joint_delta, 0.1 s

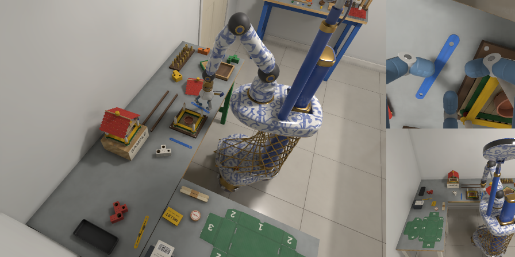R joints -12 32 -3 135 9 13 -63, 374 48 54, 0 1 -100, 46 89 0, 39, tips 0 -28 132, 23 13 133, -25 14 133. Torso joints 584. Base. Camera 296 1075 1183, 9 -59 -80, -98 -18 3

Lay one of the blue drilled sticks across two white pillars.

R514519504483497498492480t500508496i488494493m512493493 B500500500
